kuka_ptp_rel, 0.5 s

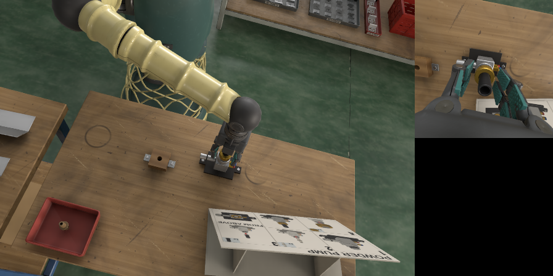R joints 127 1 65 77 132 80 84, 727 218 109, 0 0 -100, 34 94 0, 52. Torso joints 411. Base. Camera 1119 47 964, -45 12 -88, -1 99 14

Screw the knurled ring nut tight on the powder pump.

PTP_REL {A1 -6.28, A2 2.12, A3 9.12, A4 -0.03, A5 -9.07, A6 5.74, A7 -53.39}
